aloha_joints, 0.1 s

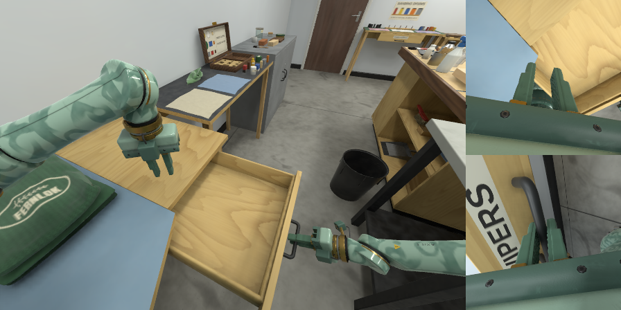R joints 67 65 -117 103 -129 -22 99, 400 -217 701, 40 76 -51, -23 -45 -86, 12. L joints 89 35 -66 106 138 -139 -50, 485 156 972, 0 0 -100, 15 -99 0, 22. Torso joints 258. Base. Head -3 43. Camera 184 -4 1298, 73 -4 -68, -5 -100 0
[1.556, 0.615, -1.160, 1.855, 2.415, -2.424, -0.869, 0.20, 1.164, 1.139, -2.042, 1.793, -2.257, -0.384, 1.734, 0.11, 0.258, 0.000, 0.000, 0.000, -0.053, 0.750]

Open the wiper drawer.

[1.557, 0.616, -1.161, 1.857, 2.415, -2.424, -0.868, 0.20, 1.174, 1.155, -2.062, 1.793, -2.270, -0.403, 1.753, 0.00, 0.258, 0.000, 0.000, 0.000, -0.056, 0.750]
